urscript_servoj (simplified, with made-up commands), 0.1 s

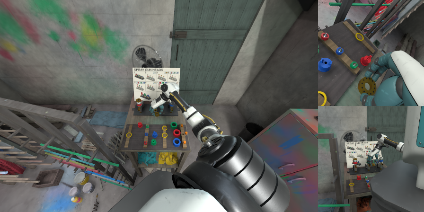R joints 19 40 88 72 -89 -59, 462 -375 934, -1 1 -100, 46 89 0, 30, tips 15 23 124, 24 68 125, 6 69 125, -10 43 56, -22 42 51. Torso joints 433. Base. Head -40 45. Camera 55 -57 1538, 54 -45 -71, -64 -77 0
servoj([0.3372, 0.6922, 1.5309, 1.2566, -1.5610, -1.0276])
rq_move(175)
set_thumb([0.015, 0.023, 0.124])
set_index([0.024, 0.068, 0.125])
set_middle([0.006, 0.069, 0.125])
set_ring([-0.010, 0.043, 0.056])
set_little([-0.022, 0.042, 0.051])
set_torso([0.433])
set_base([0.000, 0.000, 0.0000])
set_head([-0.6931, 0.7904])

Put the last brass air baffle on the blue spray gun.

servoj([0.4162, 0.7976, 1.3764, 1.3312, -1.5568, -1.0879])
rq_move(215)
set_thumb([0.016, 0.038, 0.121])
set_index([0.023, 0.062, 0.124])
set_middle([0.006, 0.062, 0.123])
set_little([-0.021, 0.041, 0.051])
